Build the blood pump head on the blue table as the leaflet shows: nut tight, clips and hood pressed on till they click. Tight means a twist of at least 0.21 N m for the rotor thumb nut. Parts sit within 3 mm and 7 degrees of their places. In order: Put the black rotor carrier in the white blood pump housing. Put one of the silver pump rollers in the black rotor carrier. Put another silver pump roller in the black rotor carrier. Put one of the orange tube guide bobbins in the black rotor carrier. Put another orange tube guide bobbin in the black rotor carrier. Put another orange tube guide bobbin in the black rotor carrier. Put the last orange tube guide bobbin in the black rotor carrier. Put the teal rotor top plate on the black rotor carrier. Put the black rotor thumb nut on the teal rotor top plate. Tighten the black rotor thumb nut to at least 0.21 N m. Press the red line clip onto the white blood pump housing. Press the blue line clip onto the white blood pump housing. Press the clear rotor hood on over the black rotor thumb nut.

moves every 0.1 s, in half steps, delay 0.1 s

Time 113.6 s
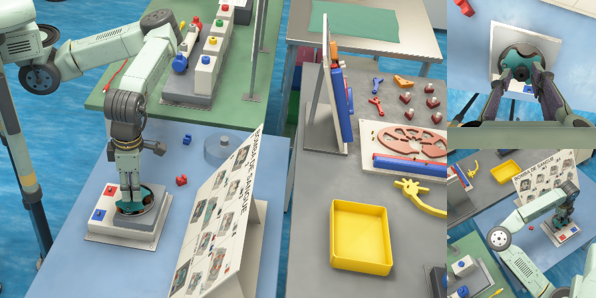C541 R456717458500600500511500401038e466658548

hold
R500500500500500500481
hold
hold
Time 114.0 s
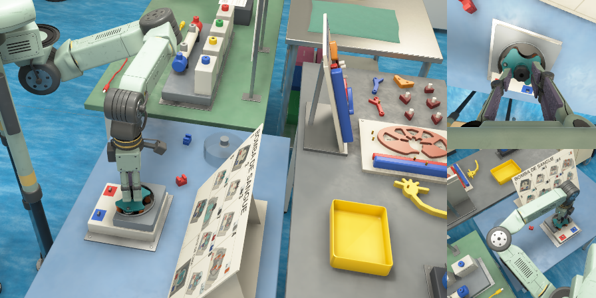C541 R457717458500600500513500401036e466658548

hold
hold
hold
hold
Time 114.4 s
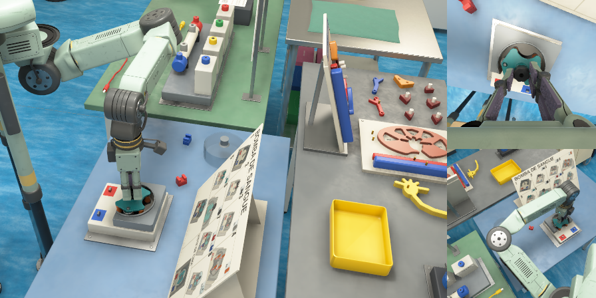C541 R457717458500600500513500401029e466658548

hold
R500500500500524500500
R500500500500566500500
R500500500500596500500e513538495
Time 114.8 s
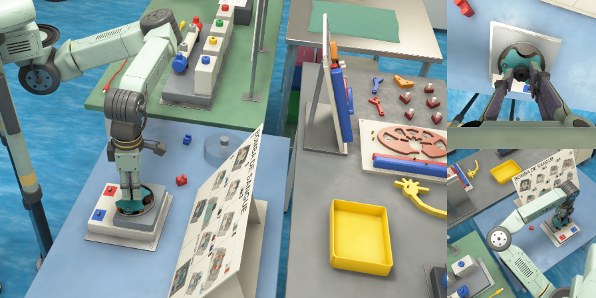C541 R457717458500600500502500400028e466658548

R499500502500610500500
R499500502500608500500
R501500503500612500500
R501500503500610500500
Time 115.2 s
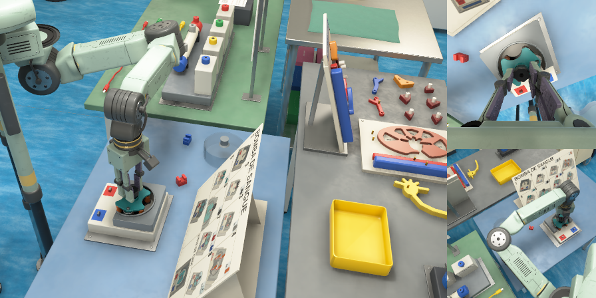C541 R456717458500600500432500427028e469666547

R501500503500608500500
R501500503500610500500
R501500503500612500500e500500500
R501500503500610500500
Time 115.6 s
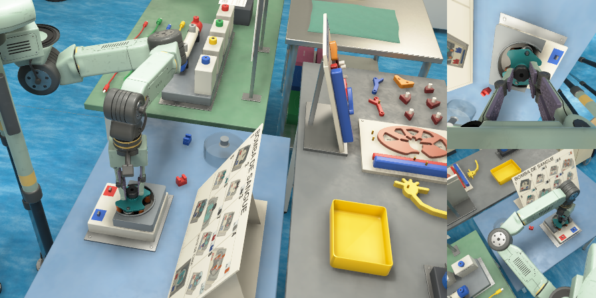C541 R456717458500600500400500495028e470671546

R502500504500612500500
R502500504500610500500e499496502
R503500502500608500500
R503500502500608500500e500502500
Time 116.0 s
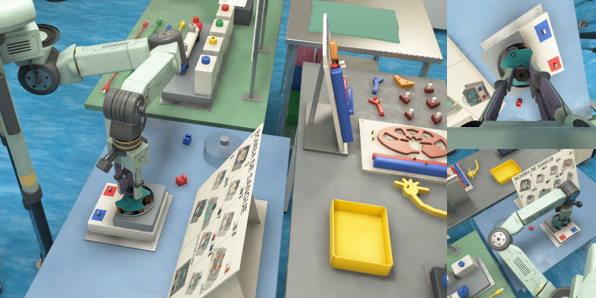C541 R456717458500600500426500567028e470671546

R503500502500610500500e498492503
R503498502500610500500
R503498502500608500500
R503498502498612499500e499496502
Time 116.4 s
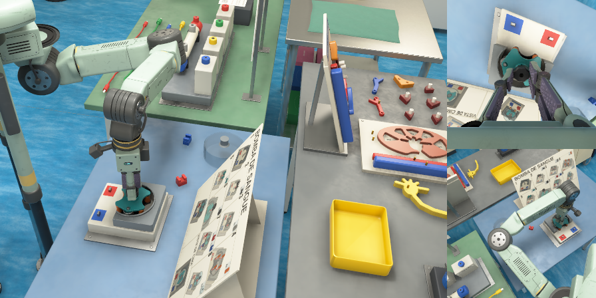C541 R456717458499600500495500600028e470671546

R504498501498610499500e497486505
R504498501498610499500
R504498501498610499500e500502500
R503498499498590499500e497486505
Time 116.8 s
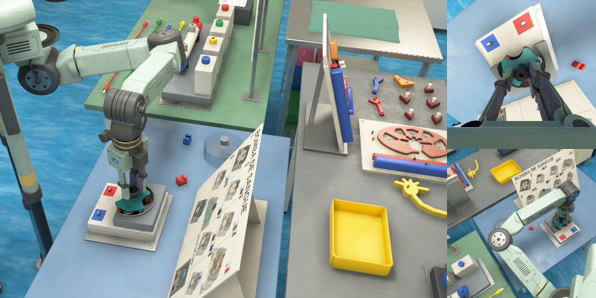C541 R456717458499600500566500575028e470671546

R503498499498546499500
hold
hold
R502498501499504497510
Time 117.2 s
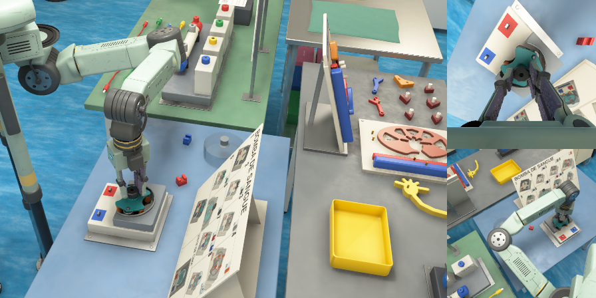C541 R456717458499600500584500554028e470670546

R502498501499504497509
hold
hold
R500498500
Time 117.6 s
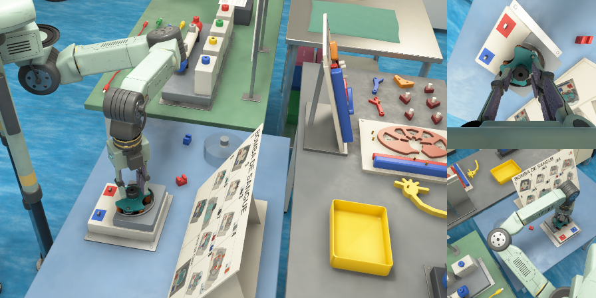C541 R457717458501600500585499552038e470669547

R502478501
R505460506
R524460529
R545478555
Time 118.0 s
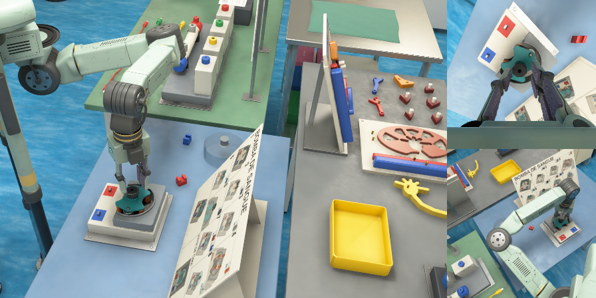C541 R457712459501600500585500552038e469668547

R562504576502498501500
R569524583
R571536587500498500500
R569544583500498500500
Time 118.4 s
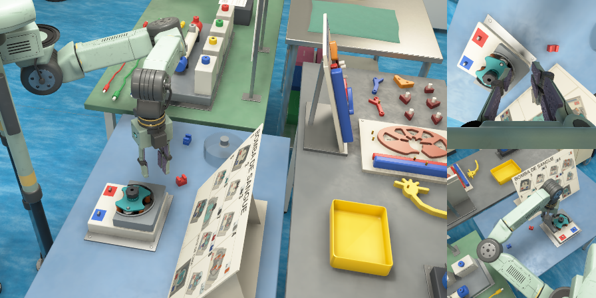C541 R470713474500600500585500553038e468670561

R565554578
R556560570500498500500
R538556548500498500500
R517546524
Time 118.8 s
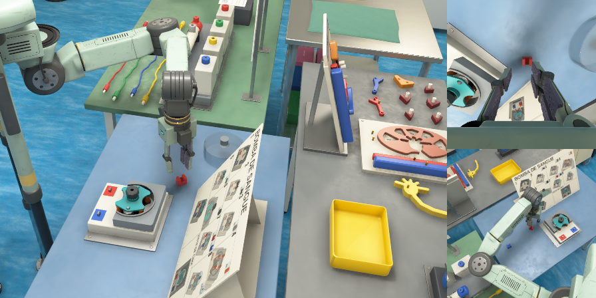C541 R483724490500600499584501554038e466678576

R505528506
hold
hold
hold
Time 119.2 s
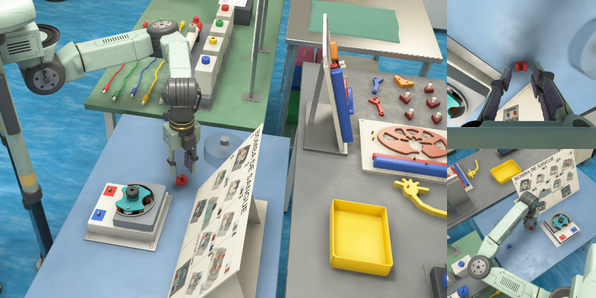C541 R484729491500600500584500554038e465681579

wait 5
R500514500500498500497
R501526498
R499534497
R498532499
